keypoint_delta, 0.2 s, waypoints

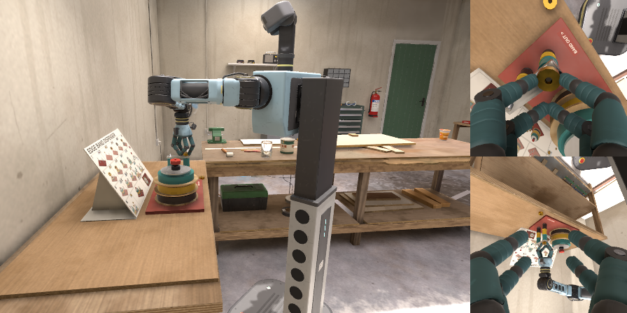R 125 155 1602, -46 74 -49, 73 0 -69, 46, tips 19 -31 131, 19 31 131, -19 30 131, -19 -31 131. L -234 323 1256, 0 100 0, 84 0 -54, 21, tips 20 18 130, 19 -19 130, -19 -5 126, -19 5 125. Base. Camera 1322, 0 26 97, 100 -2 0

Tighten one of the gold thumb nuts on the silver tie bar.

R500500500497500503503500497t500500500i500500500m500500500r500500500 L500500500493499505507499497t500501500i500499500m500499500r500501500
